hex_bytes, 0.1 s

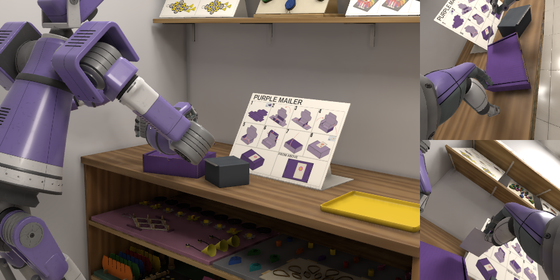R -61 336 1993, 52 56 64, 34 -83 44, 0, tips 15 40 124, 24 51 125, 7 51 125, -10 43 56. L -229 405 2140, -16 98 8, -99 -16 -3, 55, tips 15 -12 125, 24 -82 126, 6 -82 125, -10 -40 66. Base. Camera 524, 0 19 98, 100 0 0

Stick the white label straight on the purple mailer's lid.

8AB81484E8078BA793FFF8008008008008008008008008008008008008008008008008008006D3800800800800800800800800800800800800800800800
